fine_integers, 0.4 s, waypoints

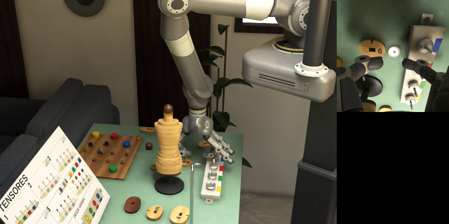R 339 125 45, 1 0 -100, -87 -49 0, 36, tips 0 -31 158, 30 125 157, 0 28 160, -30 125 157. Base. Camera -520 1336 981, 56 -69 -45, -78 -63 -1
33868,12494,4456,27113,-15841,113,3599,0,-3093,15779,3034,12482,15693,0,2837,16017,-3034,12450,15697,0,0,0

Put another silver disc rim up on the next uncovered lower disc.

33868,12494,6456,27605,-15070,-108,3670,0,-3141,15789,3034,12430,15727,0,2826,16005,-3034,12407,15781,-17,2,0
